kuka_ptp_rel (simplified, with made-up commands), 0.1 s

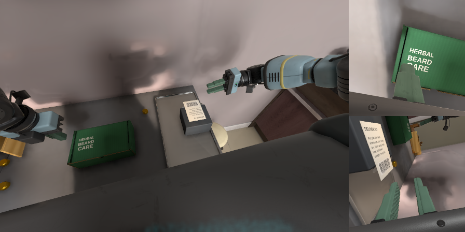R joints 112 51 -132 68 -163 -73 144, 533 -278 945, 4 98 -21, 1 21 98, 25. L joints 115 66 -100 122 81 -79 57, 435 304 953, 14 0 -99, 0 -100 0, 0. Torso joints 451. Base. Head -14 56. Camera 156 -18 1354, 55 -14 -82, -25 -97 0

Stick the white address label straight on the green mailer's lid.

R: PTP_REL {A1 -2.43, A2 -1.29, A3 0.39, A4 -1.40, A5 0.78, A6 0.13, A7 -1.66}
L: PTP_REL {A1 0.01, A2 0.02, A3 0.01, A4 0.08, A5 -0.01, A6 -0.02, A7 0.06}
